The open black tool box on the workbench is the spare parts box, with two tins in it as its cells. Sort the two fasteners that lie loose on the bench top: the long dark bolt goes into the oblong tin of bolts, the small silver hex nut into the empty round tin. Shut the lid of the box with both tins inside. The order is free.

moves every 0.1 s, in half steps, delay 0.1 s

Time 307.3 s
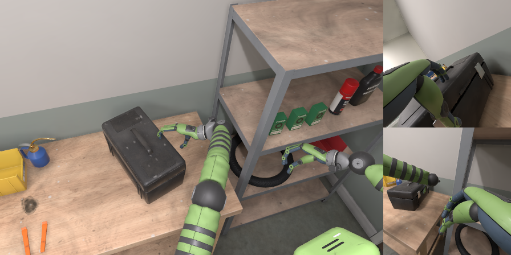C550 R608728403448586498456476586021t515523647i523559643m506559643e697680302 L494756449447585505584553491096t515515643i523404644m506403644e526697351

L498528496
L496532496
L494536498
L494534498i500503501m499505501
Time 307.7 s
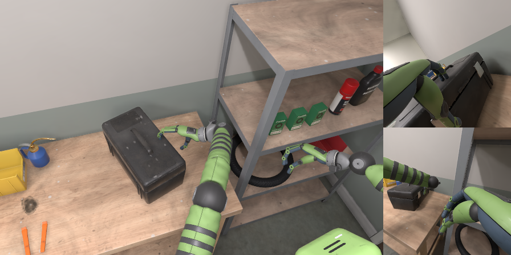C550 R608728403448586498456475586021t515523647i523559643m506559643e697680302 L495758449445583506583556492101t515515643i523400643m507398642e527699352

Li500505501m499507502
Li500507501m499510502
Li500508501m499511502
Li500509501m499513502
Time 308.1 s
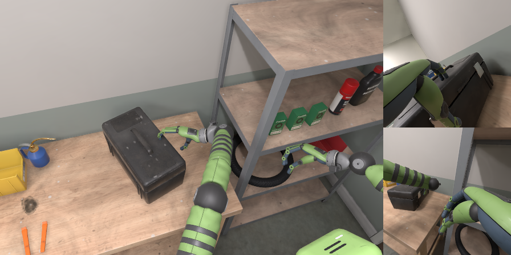C550 R608728403448586498456475586021t515523647i523559643m506559643e697680302 L495758449443582506582557492102t515515643i523399643m506397642e527700352

Li500510501m499514502
Li500510502m499514502
L492526496i500510502m499515502
hold
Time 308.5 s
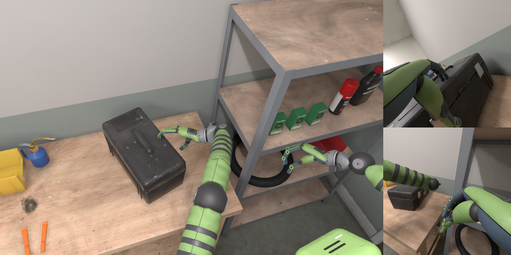C550 R608728403448586498456475586021t515523647i523559643m506559643e697680302 L495758449443582506582557492098t515515643i523403644m506401643e527700352

Li499509501m499514501
Lm499514501
hold
L494522494t500502500i499505500m499512501
L494508494
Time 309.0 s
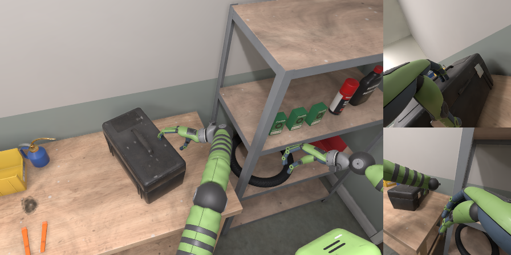C550 R608728403448586498456475586021t515523647i523559643m506559643e697680302 L494758449443582506582557491097t515515643i523404644m506402644e527700352

L496490494i499504500m499511501
L502458490i500503500
L517426485i500501500
L543406474i500497500m500501500e521444475
